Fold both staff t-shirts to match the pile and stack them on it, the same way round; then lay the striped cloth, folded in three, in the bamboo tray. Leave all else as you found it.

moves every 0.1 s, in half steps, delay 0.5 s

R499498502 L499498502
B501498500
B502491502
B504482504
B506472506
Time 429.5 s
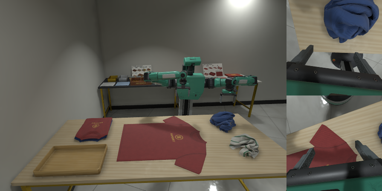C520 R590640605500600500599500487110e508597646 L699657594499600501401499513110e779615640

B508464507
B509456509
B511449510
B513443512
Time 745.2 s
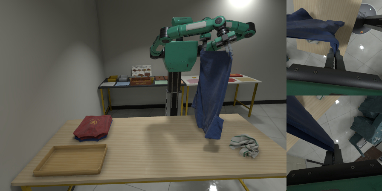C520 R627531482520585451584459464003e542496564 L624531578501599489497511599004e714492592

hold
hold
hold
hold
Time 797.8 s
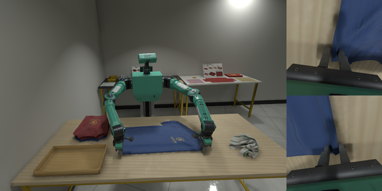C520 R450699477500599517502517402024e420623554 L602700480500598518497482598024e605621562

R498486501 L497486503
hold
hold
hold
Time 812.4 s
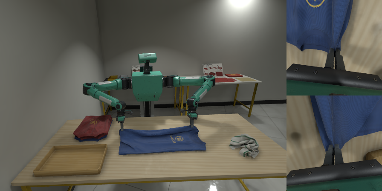C520 R446687532501598481503481402004e368606584 L597687536501598481497519598004e656604611

Re505500495
hold
hold
hold
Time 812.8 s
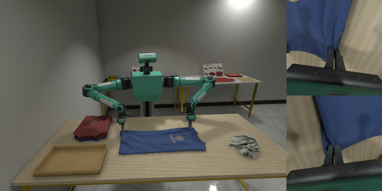C520 R446697541501598479503479402004e365611587 L597697545501598479497521598004e659608616

hold
hold
R499498502500500500520 L499498502500500500520
hold
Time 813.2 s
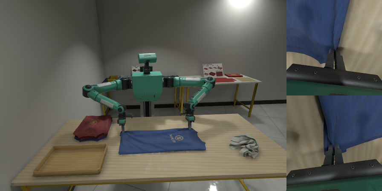C520 R446699543501598479503479402004e365612587 L597700547501598479497521598004e659610617

hold
hold
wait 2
R499494504 L499492504
R498482508 L498482508
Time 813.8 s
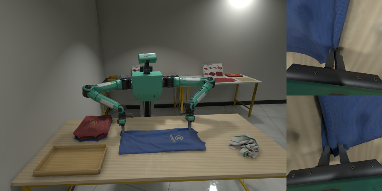C520 R446699543501598479503479402024e365612587 L597700547501598480497520598004e659610617

R499474510 L499474510
R499470510 L499470510
R498470506 L500470506
R499470504 L498470506
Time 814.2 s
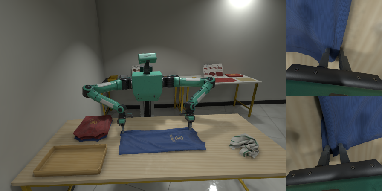C520 R446699543501598479503479402024e365612587 L597700547501598480497520598024e659610617

R498478506 L498476506
R499488504
hold
hold
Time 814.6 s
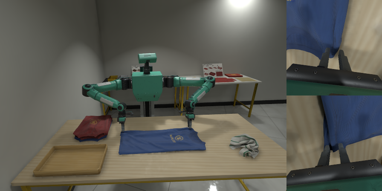C520 R446694544501598479503479402024e364610588 L597695549501598479497521598024e660609619

hold
hold
R511480489511510499540 L480478497510492501540
R525460476523518498540 L461458490520482501540
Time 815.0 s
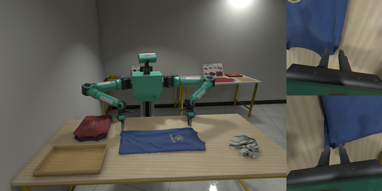C520 R446690545501598479503479402024e363609590 L597691549501598479497521598024e661608621

R534452468527522499540 L450450485526478503539
R537460471527524499524 L449458488526476503500
R543468472519528499500e552478452 L451468491515472504500
R547480473510532501500e557486451 L451478491505468503500
R553490471505534503500e559490452 L450490493499466504500
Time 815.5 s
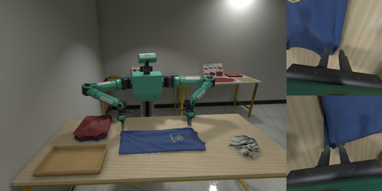C520 R446689544501598482500482402029e364608588 L596690549501598482495518598036e660607619

R556496469505534503500e563498451 L450496493495466505500
R556498468503536503500 L450500493495466505500
R556498469503536503500 L450498493495464505500
R555500471503536503500 L450498493495464503500e474492464
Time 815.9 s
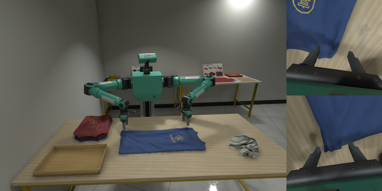C520 R454681537500600500483500402075e374603579 L585681546500600498477502597075e653602606

R558498470503534503500 L452498493495466503500e471490463
R556498469503534505500 L453498491495466503500e469492463
R556498469505534505500 L452500493495464505500e468496465
R556498469503536503500 L450498493495464505500
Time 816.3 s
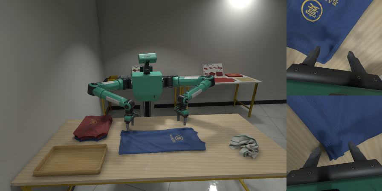C520 R466680530498600504458503409075e386602569 L575680544498600496454502589075e649601599

R558498470503536503500 L450498493495466505500
R555498471503536503500 L451498491495466505500
R558498470503534503500 L453498491495464503500
R558498470503534503500 L452498493495464503500
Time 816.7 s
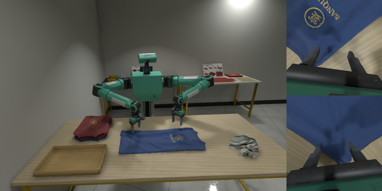C520 R478680524496600508437504423075e400602561 L565680542497600492433504574075e643599592

R556498469503534503500 L452498493495466505500
R555498471503536503500 L450498493495466505500
R558496470503536503500 L450496493495464505500e454496465
R558496470503536503500 L450498493495464503500e452494464
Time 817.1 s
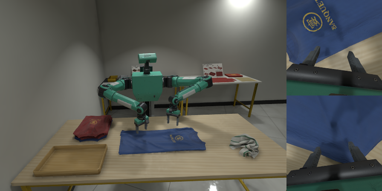C520 R490680517496599513419504442075e413603556 L555680540497599488417504555075e637598585

R556498469503534503500 L452498493493464502500e453498467
R557506472503532503500 L450504493493464504500e453502469
R559514472503530503500 L448510492495468505500
R564530476501518502500 L442530491497480503500
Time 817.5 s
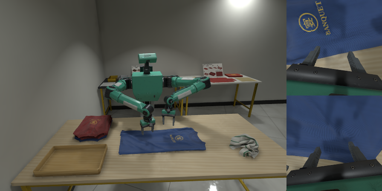C520 R502680510497599516407503464075e428606553 L545680538498599484405503532075e629598578

R561540481 L442542491
R539532492 L460534495
R511512499498500499500 L484512500500500500500
R498498501
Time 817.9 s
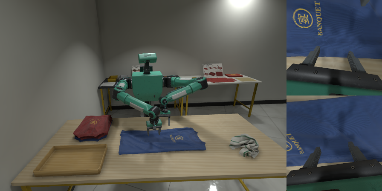C520 R514681503499598520401501488075e444609551 L535681536500598480400501506075e620597571

hold
hold
hold
L499498502
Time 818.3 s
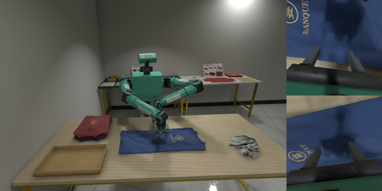C520 R526688499499598522400500496075e461616553 L525688534501598480400500497075e609601564

hold
R497500503
hold
hold
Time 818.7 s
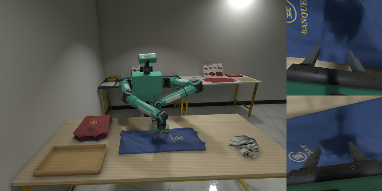C520 R526688499500598521400500497075e461616553 L524688534501598479400500497075e609602564

hold
R496518501 L499520502
R496540499 L499542502
R496552499 L499554504
R498548499 L499550502e488526493
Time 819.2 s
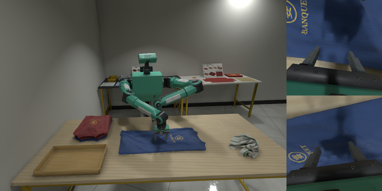C520 R526688499500598521400500497075e461616553 L524688534501598479400500497075e609602564

R496538501 L499538504
R497524503 L498524501
R497510503 L498512501
hold
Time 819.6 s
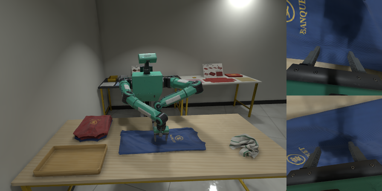C520 R525691499500598521400500497075e462619553 L524691534501598479400500497075e609604564

L499504502
hold
R499500504500500500490 L499504502500500500490
R499500504500500500490 L499504502500500500490
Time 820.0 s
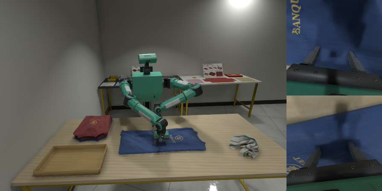C520 R525700498500598521400500497075e464624554 L524700534501598479400500497075e607608563

R499500504500500500490 L499504502500500500490
R499500504500500500490 L499504502500500500490
R499500504500500500490 L499504502500500500490
R499500504500500500490 L499504502500500500490
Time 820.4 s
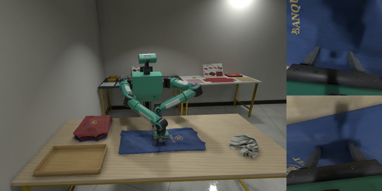C520 R525701498500598521400500496075e464625554 L524701534501598479400500497075e607609563

R497500503500500500490 L499504502500500500490
R497500503500500500490 L499504502501500498490
R498500501500500500490 L499504502501500498490
R499500502500500500490 L499504502500500500490
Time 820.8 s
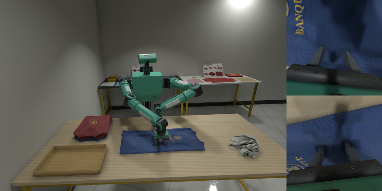C520 R525701498499598521400500497047e464625554 L524701534500598479400500497055e607609563

R499500504500500500490 L499504502500500500490
R499500504500500500490 L499504502500500500490
R499500504500500500491 L499504502500500500490
R499500504501500498491 L499502502500500500491
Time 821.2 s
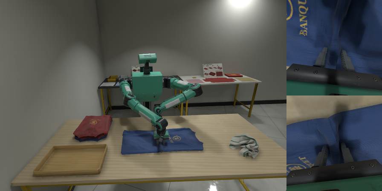C520 R525701498499598520400500497028e464625554 L524701534501598479400500497036e607609563

R499500504501500498495 L499502502500500500491
R499500504500500500495 L499502504500500500495
R499500504 L499504504500500500495
hold
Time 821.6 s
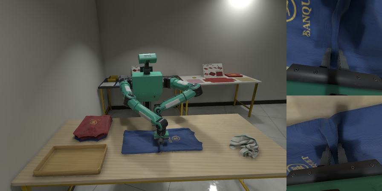C520 R525701498499598520400500497010e464625554 L524701534501598479400500497017e607609563

hold
hold
R499498504e512500503 L499500502e497500497
R499490504e512492503 L499492502e496492499
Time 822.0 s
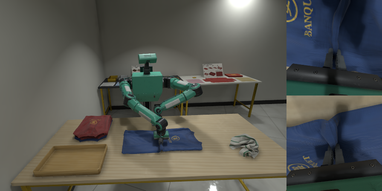C520 R525701498499598520400500497006e464625554 L524701534500598479400500497008e607609563

R499478504e512482503 L499480502e497482497
R497464503e508472502 L499466504e498470499
R497450503e508460502 L498452501e498458499
R497444505e508456502 L497444503e498454499
R499438504e508452502 L498438501e500450500
R497444503e510456503 L499446502e498452499
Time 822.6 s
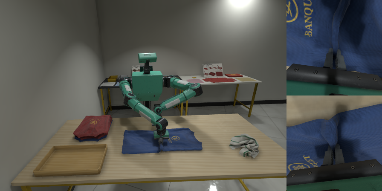C520 R525700498499598521400500497006e464623554 L524700534500598479400500497008e607608563

R497448503e510458503 L499450502e498454499
R497452503e510460503 L499452502e496456499
R497450503e510458503 L498450501e496456499
R497450503e512458503 L498452501e496456499
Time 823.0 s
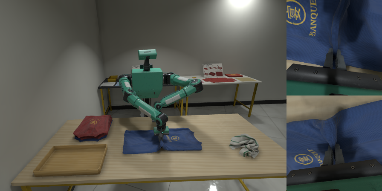C520 R525691498499598521400500497006e464615554 L524691534500598479400500497008e607599563

R497448503e512458503 L498448501e496454499
R499452504e512460503 L499452504e498456499
R497452503e512460503 L499452504e498456499
R497450503e512458503 L499450502e498456499
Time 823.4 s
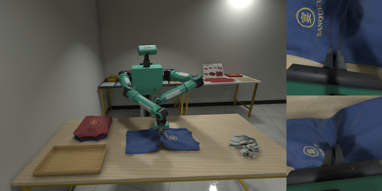C520 R525679498499598521400500497006e464604554 L525679534500598479400500497008e608589563

R497450503e510458503 L498450501e496456499
R497450503e512460503 L498452501e496456499
R497454503e512464503 L499456504e496458499
R497462503e514466504 L499462502e495462497
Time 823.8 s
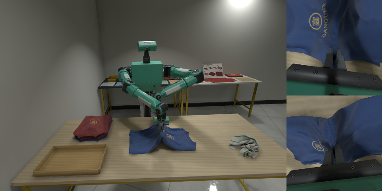C520 R525670498499598521400500497006e464594554 L524670534500598479400500497008e608579563

R498474506e514478504 L499472502e496472499
R499484504e512494503 L498486501
Re510504503
R497496503
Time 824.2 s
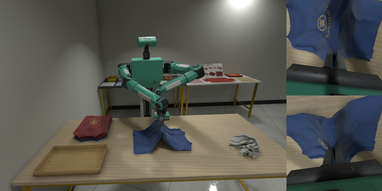C520 R525659498499598521400500497006e464584554 L524660534500598479400500497008e607569563

hold
hold
L499496504
hold
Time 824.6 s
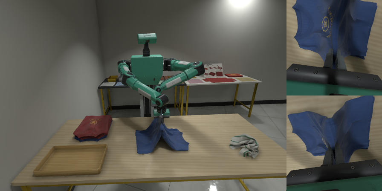C520 R525655498499598521400500497006e464578554 L524655534500598479400500497008e607563563

hold
hold
hold
R497472505 L497474503
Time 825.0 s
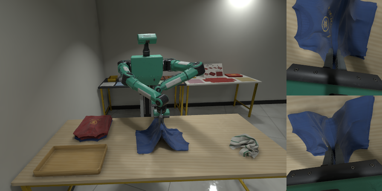C520 R525655498499598521400500497006e464578554 L524655534500598479400500497008e607563563

R494448507 L495448505
R492432506500502500500 L492434506501500498500
R492436508 L494436509e499464504
R494436507 L494438507e503466505
R495436505 L495438505e500464506
R494436507 L495440505
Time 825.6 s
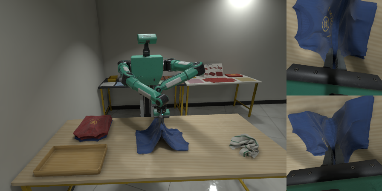C520 R525654498499598521400500497006e463577554 L525654534500598479400500497008e608562563

R492438508 L494438507
R488436507502502501500 L492436506
R486438507502504501500 L492438506500502500500
R483438508500506500500 L490438506500506500500
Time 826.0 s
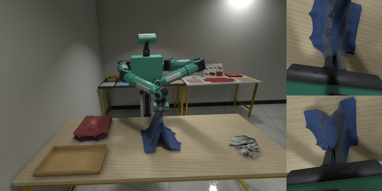C520 R524641499499598520400500497006e459569553 L524641535501598479400500497008e608555564

R481440509501508498500 L490440508500508500500e498468508
R477440510501510498500 L487440509501510498500
R472442511500510500500 L485440510501512498500
R466448512500512500500 L483446510500514500500
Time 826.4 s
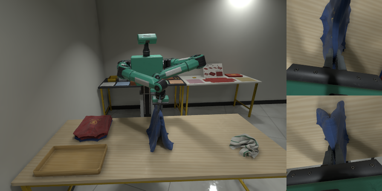C520 R523630500499598521400500498006e456562552 L523630535501598479400500498008e609548566

R463456513500516500500 L481454507500518500500
R460464512502520501500 L482464506500520500500
R459472514502522501500 L482474506500522500500
R455478515500524500500e451480505 L482480506500524500500
